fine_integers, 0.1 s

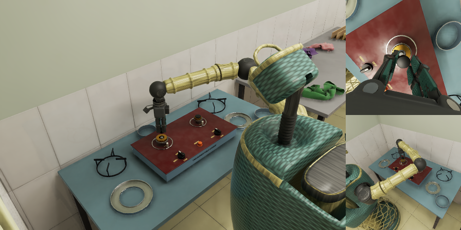R 725 48 182, 1 0 -100, 78 -62 1, 32. Base. Camera -328 694 1080, 68 -47 -56, -60 -80 -6
72491,4789,18158,28255,13640,126,3190,0,0,0

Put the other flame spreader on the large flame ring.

72091,5333,17135,28296,13660,106,2535,0,1,-1
